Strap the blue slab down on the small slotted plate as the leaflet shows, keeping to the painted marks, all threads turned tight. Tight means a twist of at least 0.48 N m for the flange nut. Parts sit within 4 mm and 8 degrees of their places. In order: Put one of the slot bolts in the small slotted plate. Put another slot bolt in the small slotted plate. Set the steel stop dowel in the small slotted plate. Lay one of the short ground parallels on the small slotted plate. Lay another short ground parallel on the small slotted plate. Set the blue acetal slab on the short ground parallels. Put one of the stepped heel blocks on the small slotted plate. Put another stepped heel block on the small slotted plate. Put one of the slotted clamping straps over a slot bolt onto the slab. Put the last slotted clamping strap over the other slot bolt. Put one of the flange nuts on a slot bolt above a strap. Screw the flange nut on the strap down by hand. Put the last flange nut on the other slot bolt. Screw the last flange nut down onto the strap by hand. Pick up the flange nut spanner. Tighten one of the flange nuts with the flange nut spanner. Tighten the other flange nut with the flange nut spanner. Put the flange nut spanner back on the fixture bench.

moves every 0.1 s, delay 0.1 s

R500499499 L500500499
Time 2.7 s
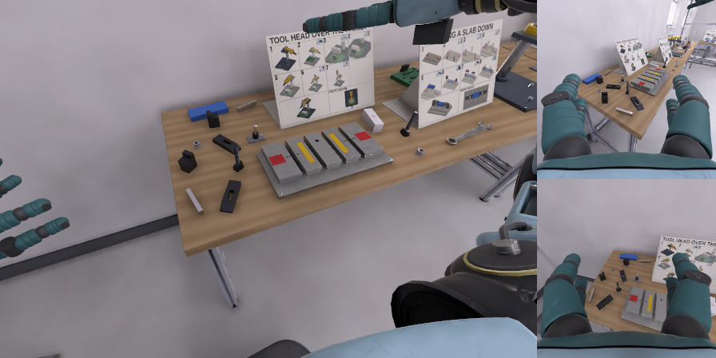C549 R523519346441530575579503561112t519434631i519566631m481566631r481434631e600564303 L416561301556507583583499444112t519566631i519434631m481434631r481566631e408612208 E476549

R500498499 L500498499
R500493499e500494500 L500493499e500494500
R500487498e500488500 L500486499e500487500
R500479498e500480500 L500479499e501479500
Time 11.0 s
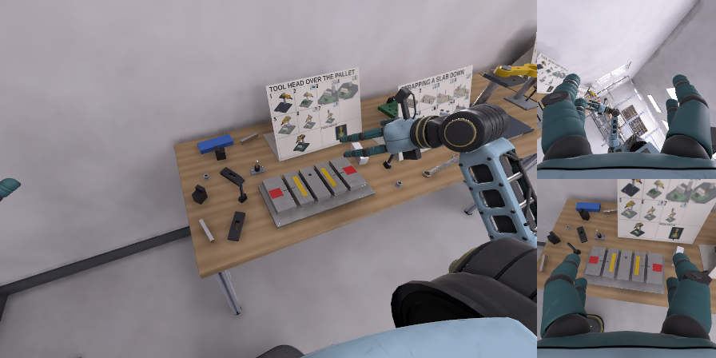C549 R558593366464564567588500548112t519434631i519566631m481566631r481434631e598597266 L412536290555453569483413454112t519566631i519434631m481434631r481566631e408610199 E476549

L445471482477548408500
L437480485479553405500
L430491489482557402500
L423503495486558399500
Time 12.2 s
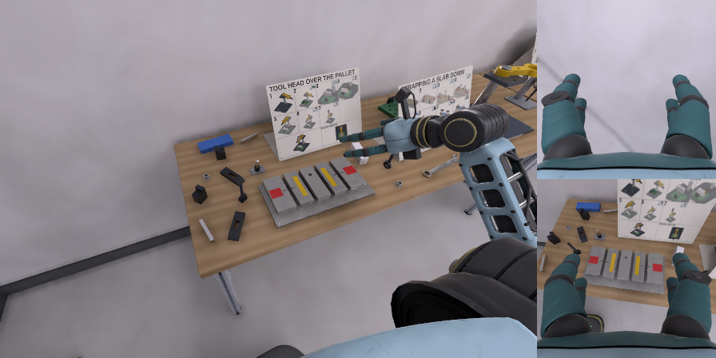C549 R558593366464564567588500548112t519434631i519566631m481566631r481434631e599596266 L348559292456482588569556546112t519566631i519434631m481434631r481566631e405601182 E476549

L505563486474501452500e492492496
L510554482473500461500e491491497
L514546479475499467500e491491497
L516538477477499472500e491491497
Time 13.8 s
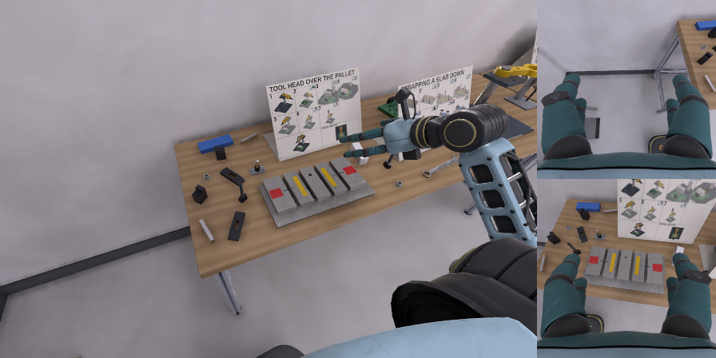C549 R558593366464564567588500547112t519436631i519564631m481564631r481436631e599597266 L356593278476565573595500532112t519566631i519434631m481434631r481566631e400596180 E476549

R487509499500499500500t500511500i500488500m500488500r500511500
R476517499t500511500i500489500m500489500r500511500
R466524499500498500500t500511500i500489500m500489500r500511500
R455532499500498501500t500511500i500489500m500489500r500511500
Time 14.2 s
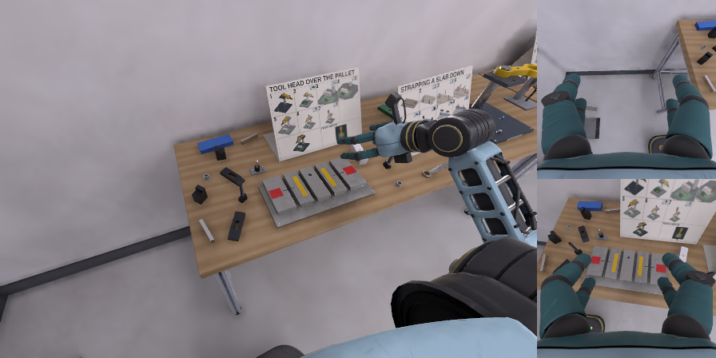C549 R552598366463565567588500548082t519452631i519550631m481550631r481450632e598598266 L356593278476564573595500532112t519566631i519434631m481434631r481566631e400596180 E476549

R447537498500497501500t500511500i500489500m500489500r500511500
R441540498t500511500i500489500m500489500r500511500
R438542498500497500500t500511500i500489500m500489500r500511500
R438543498501497500500t500512500i500489500m500489500r500511500
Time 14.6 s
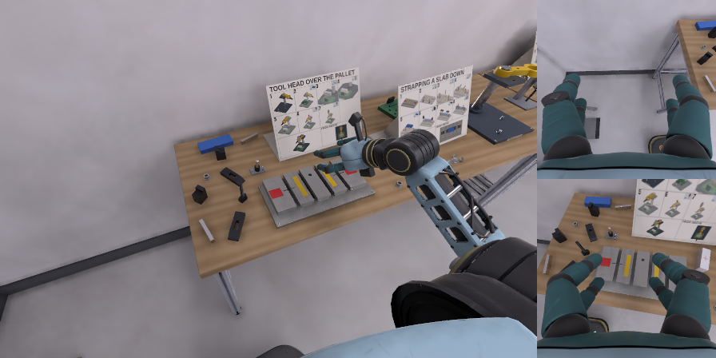C549 R534611366462565566586500550055t519466631i519537632m481537632r481463632e594601269 L356593278476565572595500532112t519566631i519434631m481434631r481566631e400596180 E476549

R438543498501497500500t500512500i500488500m500488500r500512500
R438543498501497501500t500506500i500488500m500488500r500512500
R438543498500497501500t500505499i500494499m500494499r500506499e463522512
R437543498500497501500
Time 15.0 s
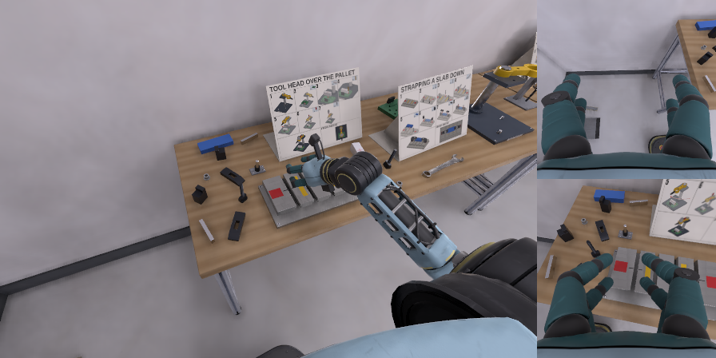C549 R514625366460564565585500553032t519476631i519524631m481525631r481475632e583609273 L356593278476565572595500532112t519566631i519434631m481434631r481566631e401596180 E476549

R437543498500497501500t500507499i500492498m500492498r500508498
R438543498500496500500t500501500i500498500m500498500r500502500
R440541499t500505499i500491498m500491498r500509498
R447538502501497500500t500497501i500502501m500501501r500499501
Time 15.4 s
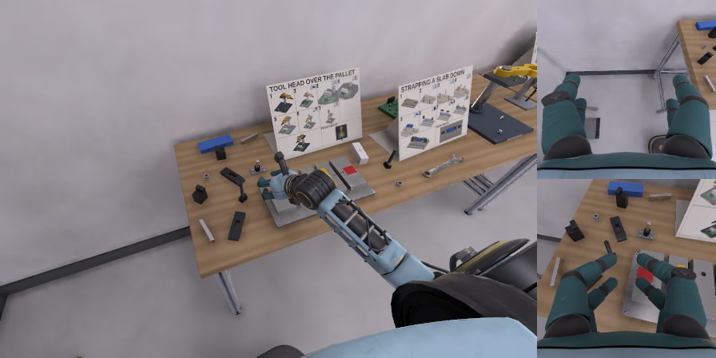C549 R494639367458565564583500555023t519481630i519520630m481520630r481480630e569615276 L357593278476565572595500532112t519566631i519434631m481434631r481566631e401596180 E476549

R457534505i500502501m500502501
R470527509
R482519510t500499500
R491511507
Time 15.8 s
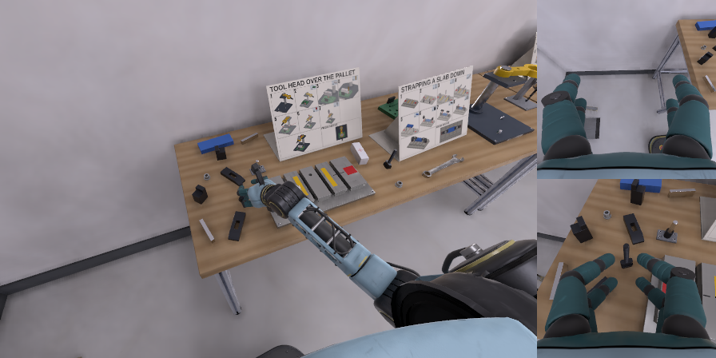C549 R482649369457564563582500557027t519478631i519521631m481521631r481479631e558617279 L357593278476565573595500532112t519566631i519434631m481434631r481566631e401596180 E476549

R497505504r500499500
hold
hold
hold
hold
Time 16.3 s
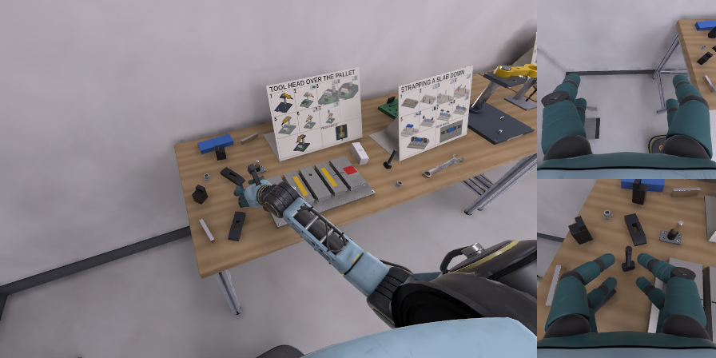C549 R481650371457564563582500557027t519478631i519521631m481521631r481478631e557617279 L357593278476564573595500532112t519566631i519434631m481434631r481566631e401596180 E476549

hold
R502500500
hold
R503500500
R502500500
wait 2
R501501501
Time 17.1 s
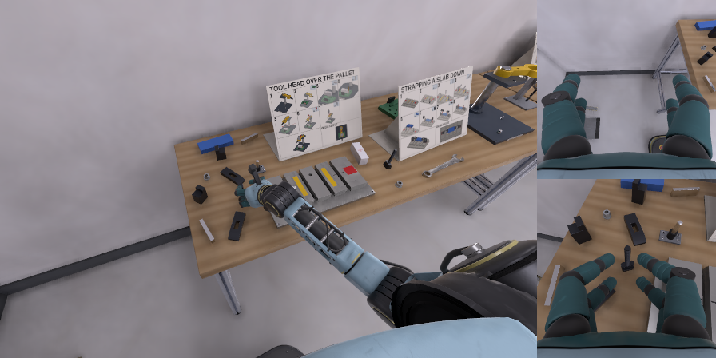C549 R481650371457564563582500557027t519478631i519521631m481521631r481478631e557617279 L357593278476564573595500532112t519566631i519434631m481434631r481566631e401596180 E476549

R498505505
R495511510499500500500
R490518516
R486522521e481495520
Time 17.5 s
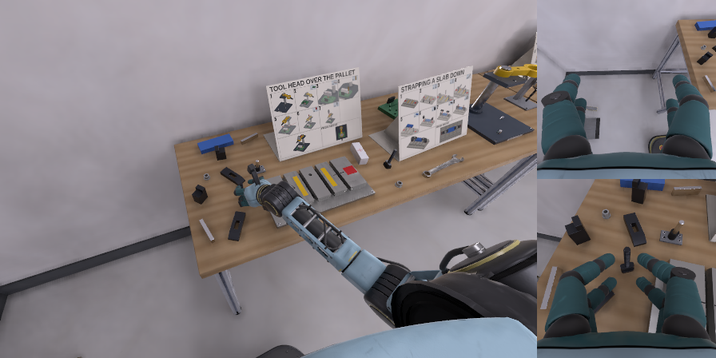C549 R480653374457564563582500557027t519478631i519521631m481521631r481478631e554616282 L357593278476564573595500532112t519566631i519434631m481434631r481566631e401596180 E476549

R485523522
R486521520
R489517516
R491513512
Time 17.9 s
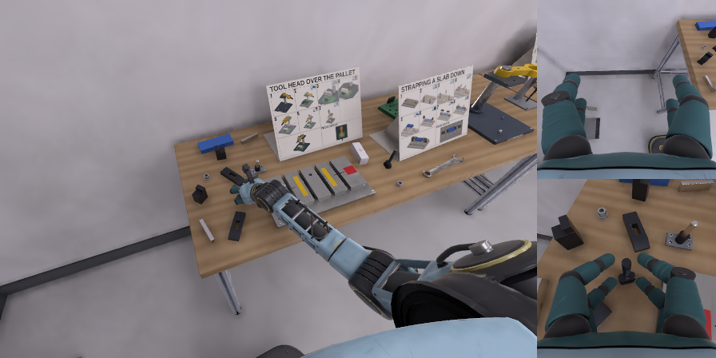C549 R475661381457565563582500557027t519478631i519521631m481521631r481478631e548614288 L357593278476564573595500532112t519566631i519434631m481434631r481566631e401596180 E476549

R495508507
hold
R500500501
hold
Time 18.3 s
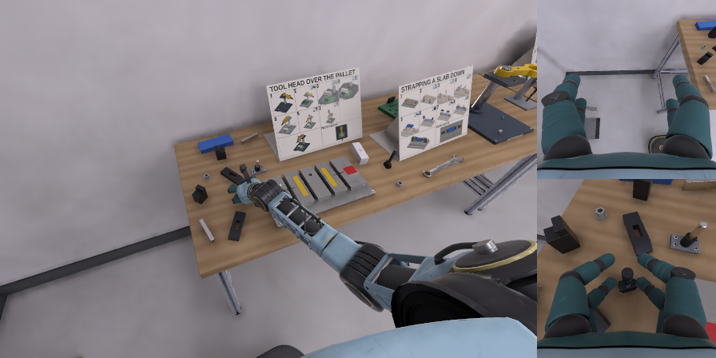C549 R473663383457565563582500557027t519478631i519521631m481521631r481478631e545613290 L357593278476564573595500532112t519566631i519434631m481434631r481566631e401596180 E476549

hold
Rt500505500i500495500m500495500r500506500
hold
Rt500505500i500495500m500495500
Rt500505500i500495500m500495500r500506500
Rt500505500i500495500m500495500r500505500
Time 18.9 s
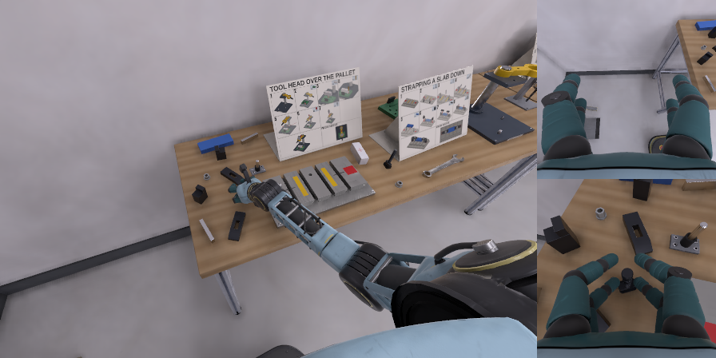C549 R473663383457565563582500557017t519483631i519517631m481517631r481483631e545613290 L357593278476564573595500532112t519566631i519434631m481434631r481566631e401596180 E476549

Rt500505500i500495500m500495500r500506500
Rt500505500i500495500m500495500r500506500
Rt500505500i500495500m500500499r500506500
Rt500505500i500495500r500500499
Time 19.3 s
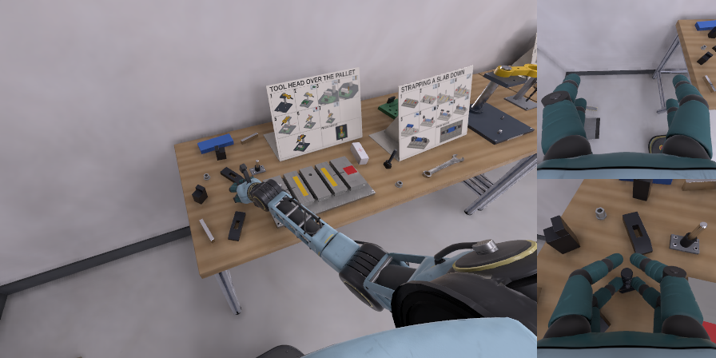C549 R473663383457565563582500557005t519490631i519511631m481513632r481488632e545613290 L357593278476564573595500532112t519566631i519434631m481434631r481566631e401596180 E476549

Rt500505500i500495500m500500499r500500499
Rt500503499i500495498m500493498r500508497
Rt500509494i500485491m500481492r500520491
Rt500512493i500481489m500477490r500523489
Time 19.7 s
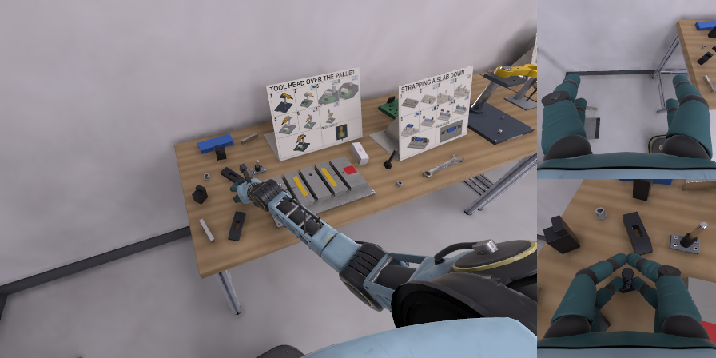C549 R473663383457565563582500557000t519494631i519507631m481513631r481490631e545613290 L357593278476564573595500532112t519566631i519434631m481434631r481566631e401596180 E476549

Rt500505498i500492496m500488496r500513495
Rt500499500i500499499m500494498r500506498
Ri500500499
Ri500499499 E502501
E519506
E546515
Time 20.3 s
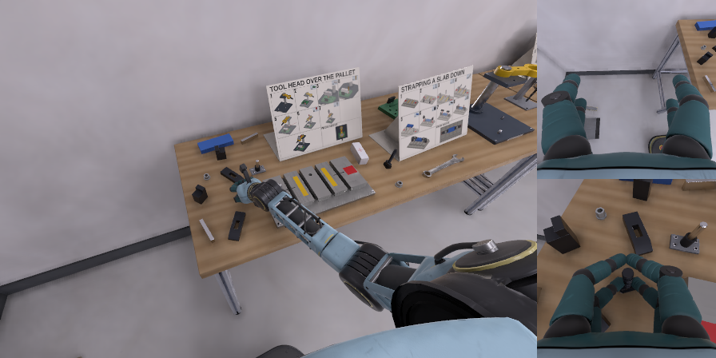C549 R474663383457565563583500556000t519493630i519507630m481513631r481490632e545613290 L357593279476564573595500531112t519566631i519434631m481434631r481566631e401596180 E476549

Ri500498499 E575524
Rt500502499 E589529
Ri500497499 E580526
E553517
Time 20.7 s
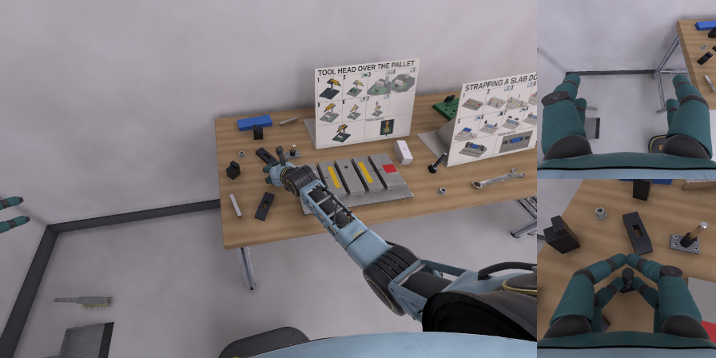C555 R517661384476565573595500531000t519493630i519507630m481513631r481490632e559612275 L375592317498564576600500503112t519566631i519434631m481434631r481566631e389595210 E492555

Rt500502500
hold
hold
hold
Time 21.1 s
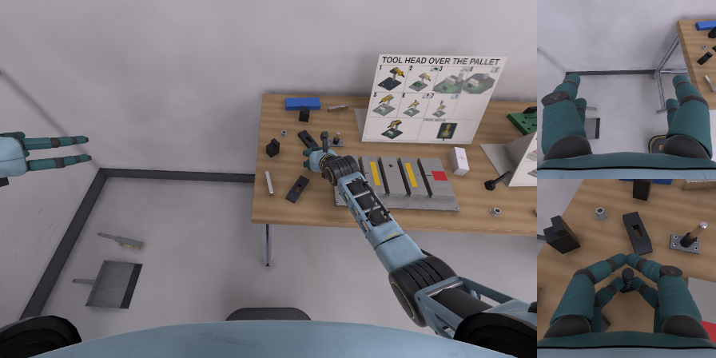C557 R537661380486565575598500518000t519493631i519507630m481513631r481490632e564611266 L387591333508564576599500490112t519566631i519434631m481434631r481566631e387594225 E500557

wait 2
R501492499
R500483498
R497471493501498500500
R491463485501494500500
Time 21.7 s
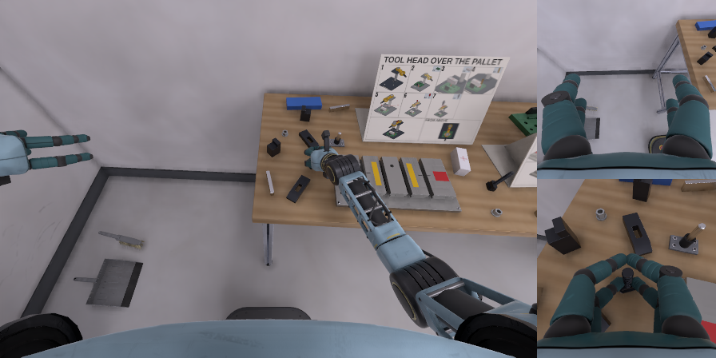C557 R537658380487565575598500518000t519494631i519507630m481513631r481490632e565612265 L388591333508565576599500489112t519566631i519434631m481434631r481566631e387594225 E500557

R481464469500489500500e520503481
R472470454500483500500
R464477443500479501500
R460480437500477501500
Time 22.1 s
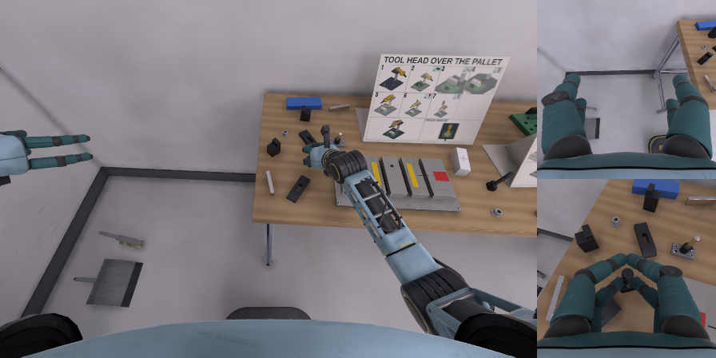C557 R531647370478564573596500529000t519494631i519507630m481513631r481490632e572613257 L388591333508564576599500489112t519566631i519434631m481434631r481566631e387594225 E500557

R458482435500476501500
R458482436499476500500e524496477
R461483441500478500500e521495483
R466485448499480501500
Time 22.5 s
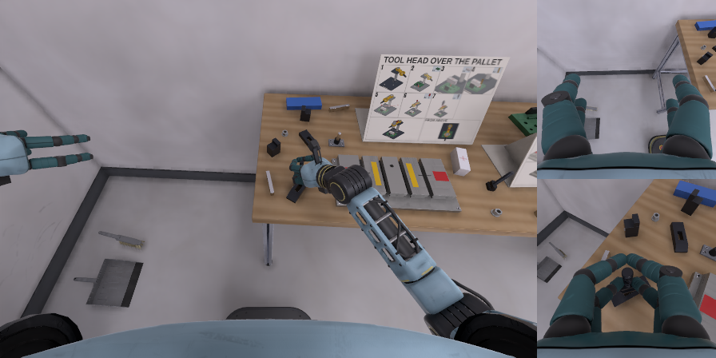C557 R517641350460564565585500552000t519494631i519507630m481513631r481490632e579612248 L388591334508564576599500489112t519566631i519434631m481434631r481566631e387594226 E500557

R473489458500484501500
R480492469499488501500
R489495481
hold
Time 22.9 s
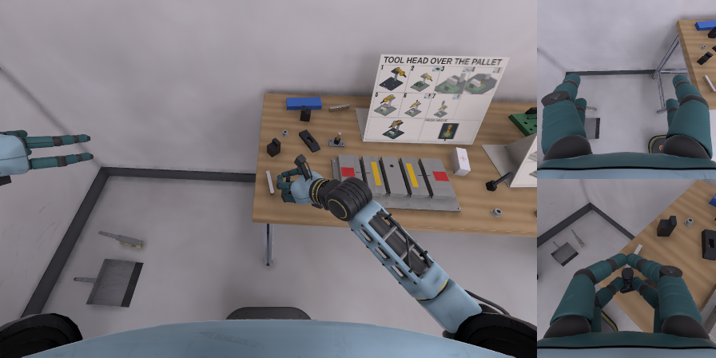C557 R507638337450565557575500566000t519494631i519507630m481513631r481490632e582612246 L388591334508564576599500489112t519566631i519434631m481434631r481566631e387594226 E500557

hold
R500499498500499500500
hold
hold
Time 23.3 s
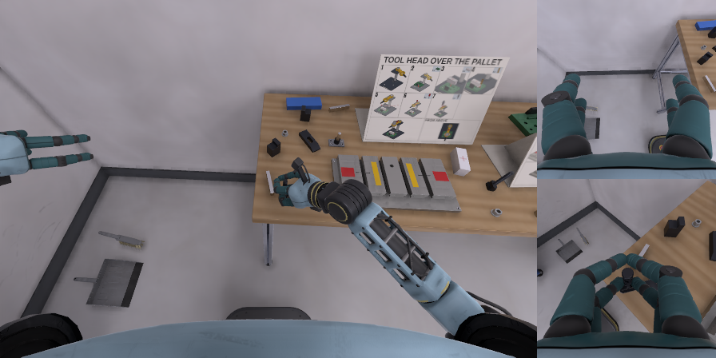C557 R506638336448565556574500567000t519494631i519507630m481513631r481490632e582611246 L388591334508564576599500489112t519566631i519434631m481434631r481566631e387594226 E500557

hold
B500499500
B501497500
B502496500
B502495500
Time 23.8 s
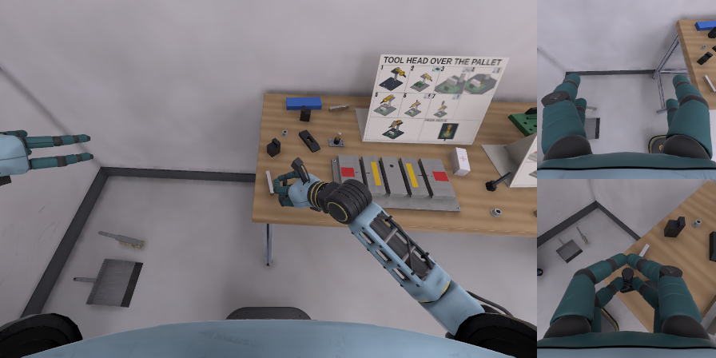C557 R507637336448565556574500568000t519494631i519507630m481513631r481490632e583611246 L388591334508564576599500489112t519566631i519434631m481434631r481566631e388594226 E500557

B502494499
B502493499
B503492500
B503491500
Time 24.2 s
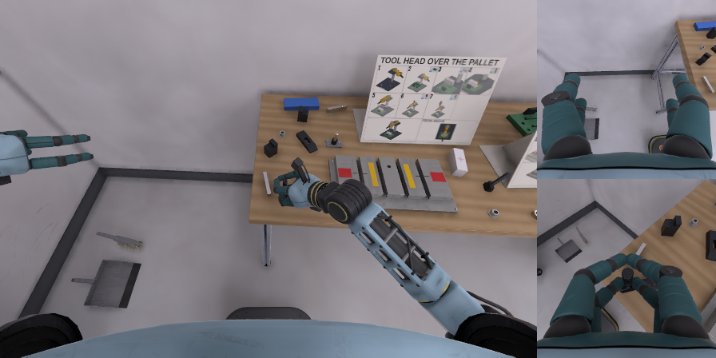C557 R506637336448565556574500568000t519494631i519507630m481513631r481490632e583611246 L388591334508564576599500489112t519566631i519434631m481434631r481566631e388594226 E500557

B503490500
B503490499
B504489499
B504489499
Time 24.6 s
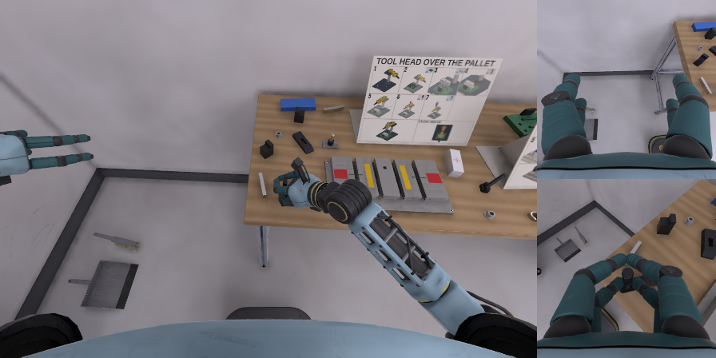C557 R506637336448565556574500568000t519494631i519507630m481513631r481490632e583611246 L388591334508564576599500489112t519566631i519434631m481434631r481566631e388594226 E500557

B504490500
B503490500
B503490500
B503491499
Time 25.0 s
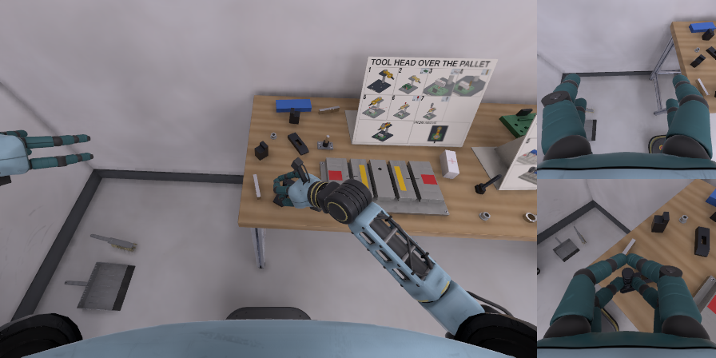C557 R506638336448565556574500568000t519494631i519507630m481513631r481490632e583611246 L388591334508565576599500489112t519566631i519434631m481434631r481566631e388594226 E500557

B503492499
B503493500
B502494500
B502495500
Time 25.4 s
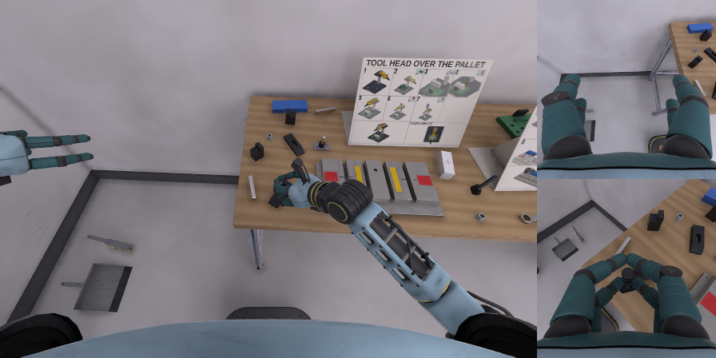C557 R506638336448565556574500568000t519494631i519507630m481513631r481490632e582611246 L388591334508564576599500489112t519566631i519434631m481434631r481566631e387594226 E500557

B501496500
hold
hold
B501499499
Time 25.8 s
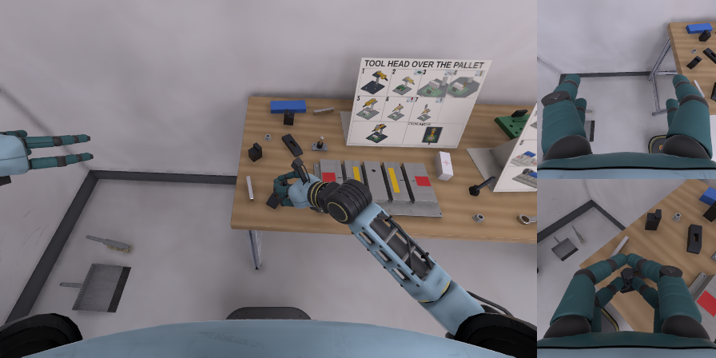C557 R506637336448565556574500568000t519494631i519507630m481513631r481490632e582611246 L387591334508564576599500489112t519566631i519434631m481434631r481566631e387594226 E500557

B501498499
B501497500
B501495500
B502494500
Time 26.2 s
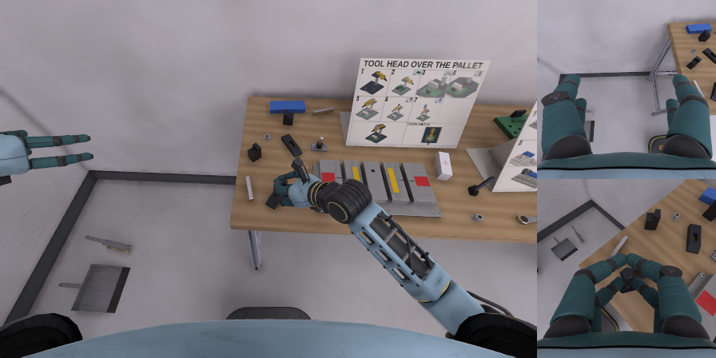C557 R506638336448565556574500568000t519494631i519507630m481513631r481490632e583611246 L388591334508565576599500489112t519566631i519434631m481434631r481566631e388594226 E500557

B503493500
B503492500
B503491499
B503491499
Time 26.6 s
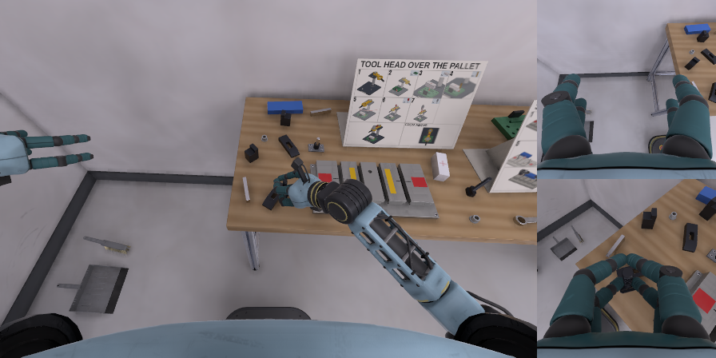C557 R506638336448565556574500568000t519494631i519507630m481513631r481490632e583611246 L388591334508565576599500489112t519566631i519434631m481434631r481566631e388594226 E500557

B503490499
B504490500
B504490500
B504490500
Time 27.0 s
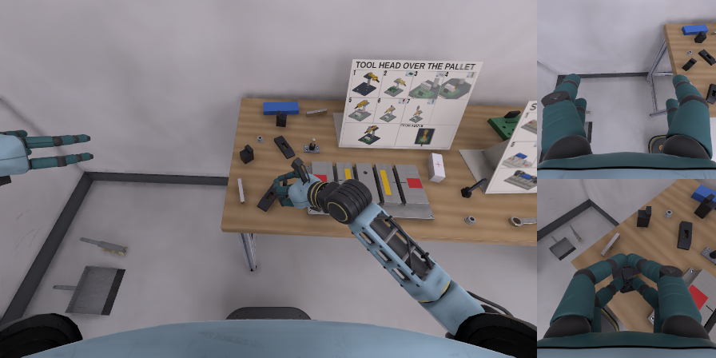C557 R506637336448565556574500568000t519494631i519507630m481513631r481490632e583611246 L388591334508564576599500489112t519566631i519434631m481434631r481566631e388594226 E500557

B503490499
R501499499 B503490499
B503491499
B503492500
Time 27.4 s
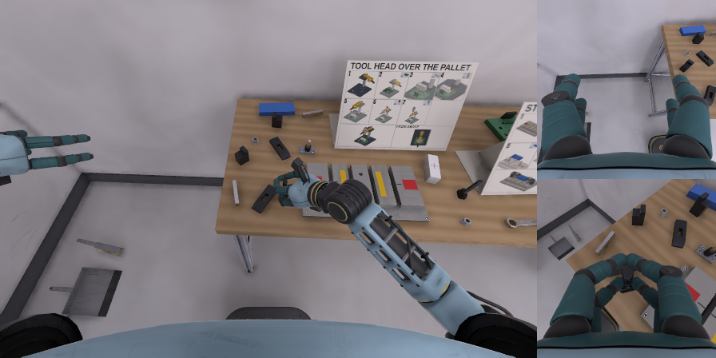C557 R506637336448565556574500568000t519494631i519507630m481513631r481490632e583611246 L388591334508564576599500489112t519566631i519434631m481434631r481566631e388594226 E500557

B502493500
B502494500
B502495500
hold
